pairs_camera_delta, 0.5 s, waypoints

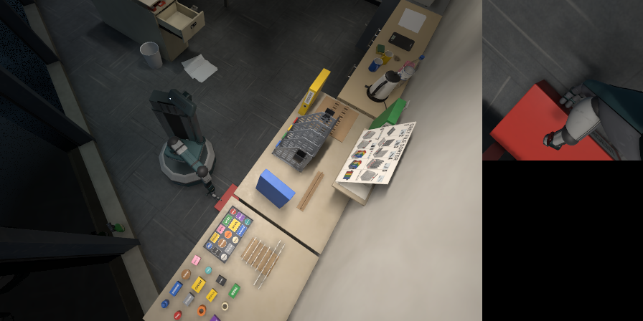R -219 394 2215, 72 68 14, -37 20 91, 69, tips 15 5 125, 22 87 125, 4 90 125. Base. Camera 2286, 3 -36 -93

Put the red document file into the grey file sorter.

position x=-1 y=+6 z=-4 rotation rx=-0.5 ry=+0.6 rz=+0.5 grip=-1 thumb thumb_x=+0 thumb_y=+0 thumb_z=+0 index index_x=-1 index_y=+1 index_z=+1 middle middle_x=+0 middle_y=-1 middle_z=+0 | base forward=+0 left=+0 turn_left=+0.0
